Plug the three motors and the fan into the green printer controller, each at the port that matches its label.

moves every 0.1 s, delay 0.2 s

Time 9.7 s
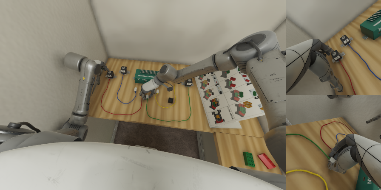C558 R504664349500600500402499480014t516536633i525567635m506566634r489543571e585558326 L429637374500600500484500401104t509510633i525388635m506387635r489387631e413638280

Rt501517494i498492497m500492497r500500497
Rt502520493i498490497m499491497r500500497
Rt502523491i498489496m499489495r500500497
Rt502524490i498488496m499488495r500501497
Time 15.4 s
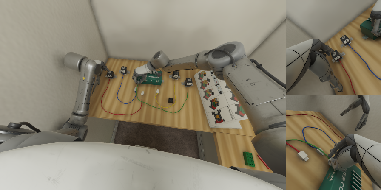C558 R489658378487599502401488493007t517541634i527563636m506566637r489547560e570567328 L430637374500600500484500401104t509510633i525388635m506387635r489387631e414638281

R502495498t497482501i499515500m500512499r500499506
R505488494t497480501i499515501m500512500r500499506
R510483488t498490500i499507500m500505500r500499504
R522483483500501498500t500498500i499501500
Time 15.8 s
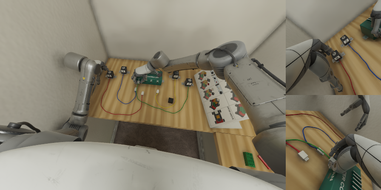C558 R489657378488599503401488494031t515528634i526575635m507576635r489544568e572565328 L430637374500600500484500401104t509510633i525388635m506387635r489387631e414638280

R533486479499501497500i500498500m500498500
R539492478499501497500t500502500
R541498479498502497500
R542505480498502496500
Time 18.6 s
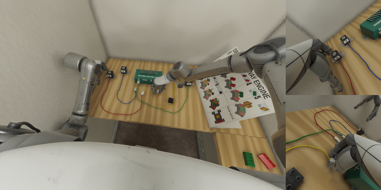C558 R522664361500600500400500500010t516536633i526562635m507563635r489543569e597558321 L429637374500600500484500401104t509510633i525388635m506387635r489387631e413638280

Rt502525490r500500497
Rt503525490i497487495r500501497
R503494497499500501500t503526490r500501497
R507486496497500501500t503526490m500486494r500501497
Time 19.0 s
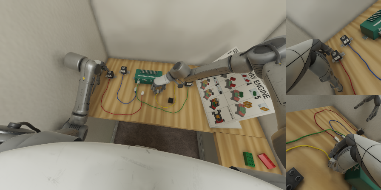C558 R522664361500600500400500500009t516537633i526562635m506562635r489544565e597558321 L429637374500600500484500401104t509510633i525388635m506387635r489387631e413638280

R511474495494500501500t502523492i498488496m500488495r500501497
R513465494491500501500t501518494i498490497m500490496e503472501
R514457494489500501500t502520493i498489496m499488495r500501499
R514452494489500501500t502523491i497488495m499487494r500502499
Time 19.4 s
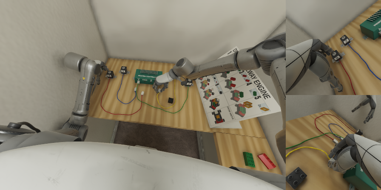C558 R525657359499600494400499501009t516537634i526562635m507563635r489545561e599554320 L429637374500600500484500401104t509510633i525388635m506387635r489387631e413638280

R512449495489500501500t503526490i497486495m499486493
R507447497489500501500t503527489m499485493
R498448501493500501500t503527489
R488452505497500502500t503527489
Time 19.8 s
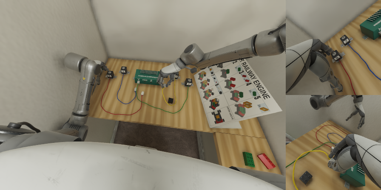C558 R530637357497598479400497501009t516537634i525561635m506562635r489547560e602539319 L429638374500600500484500401104t509510633i525388635m506387635r489387631e413638280

R473465510499499502500t503526490
R462482514500499502500t503525491i498487495m500487494
R458503515503499502500t502517495i499491497m501490496
R459520515507500501500t501516495
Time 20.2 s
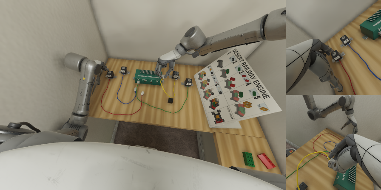C558 R520619361494597474400494500009t516536634i525561635m506562636r489547560e595528321 L429637374500600500484500401104t509510633i525388635m506387635r489387631e413638280

R464533512509500501500t502517495
R471539509509500502500t502517495
R477544506509499502500t501515495i498493497m499491496
R482547505510499501500t501513496i498494498m499492497
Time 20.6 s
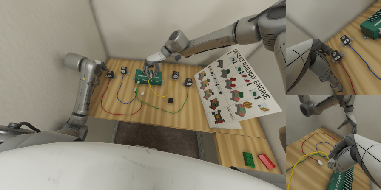C558 R506629366493598483400493499009t516535634i526560635m507562636r489547560e587535325 L430638374500600500484500401104t509510633i525388635m506387635r489387631e414638280

R488545504510500501500t501511497m499493497
R494540503510500501500t501512497i499494498
R498532503t501513497m499492497
R501525505t501513497
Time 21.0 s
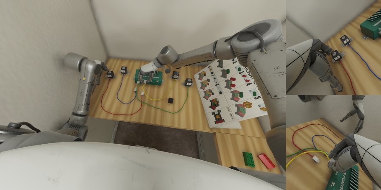C558 R499650370492600497400492497010t516535634i526560636m507562636r489547560e581555327 L430638374500600500484500401104t509510633i525388635m506387635r489387631e414638280

R502515506t501512497m500493497
R502508506t501508498i499496499m500495498r500499501
R502502503t501507498i499497499r500499502
R501500500t501507498r500498503
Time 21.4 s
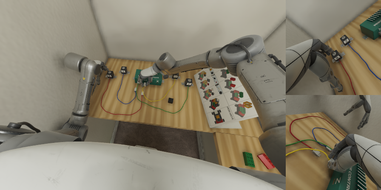C558 R499658372492600498400491497010t516535635i526560635m507562636r489547560e579562327 L429638374500600500484500401104t509510633i525388635m506387635r489387631e413638280

Rt501506498r500499504
Rm500496498r500499504
Rt501505499r500499503
R500499500t501508498m500495498
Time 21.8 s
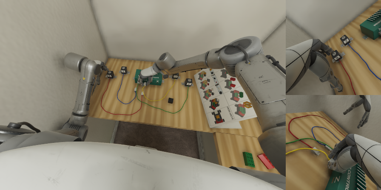C558 R499658373492600499400492497011t516534635i526560636m507562636r489545564e579563327 L429638374500600500484500401104t509510633i525388635m506387635r489387631e413638280

R500498502t501511498i499495499m499494498r500500499
R500498502t501512497r500501498
R500498501t501511497r500501497
R500500500t501509498i499496499
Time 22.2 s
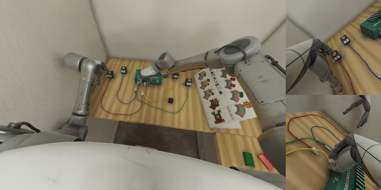C558 R499658374492600499400492497010t516534635i526560636m507562636r489544565e578563327 L429638374500600500484500401104t509510633i525388635m506387635r489387631e413638280

Rt501507499m500495498
R499500500r500500501
R497499500
Rr500499503
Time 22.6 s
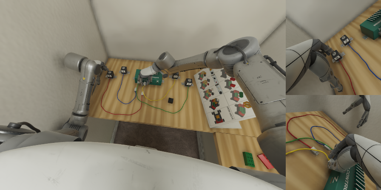C558 R498658374492600499400492497011t516534635i526560636m506562637r489545563e577563327 L430638374500600500484500401104t509510633i525388635m506387635r489387631e413638280

R500498501t501507498
R503498501501496500500i500497499r500499503
R504498502501493499500
R504499502501492499500t501506499r500500502
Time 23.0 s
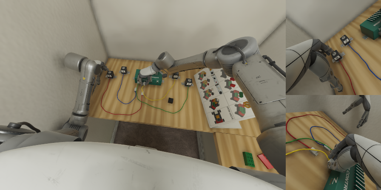C558 R498658375492600498400492496011t516534635i526560636m507561637r489544566e577563327 L429638374500600500484500401104t509510633i525388635m506387635r489387631e413638280

R504499503501494499500r500500502
R504499502500497500500
R503498502500499500500m500495498
hold
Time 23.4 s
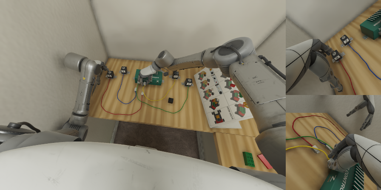C558 R499658375493600498401493486011t516535635i527561637m507563637r489544568e575564328 L430638374500600500484500401104t509510633i525388635m506387635r489387631e414638280

hold
R500499500501504500500r500500501
R499499498501508501500
R500498495500509501500
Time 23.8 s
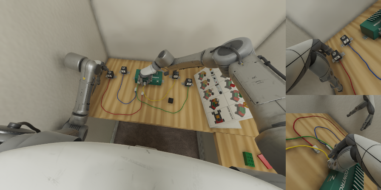C558 R499658375493600498401493486011t516535635i527562637m507563637r489544569e574564328 L430638374500600500484500401104t509510633i525388635m506387635r489387631e414638280

R501498494500506501500
R500498494500503500500
hold
hold
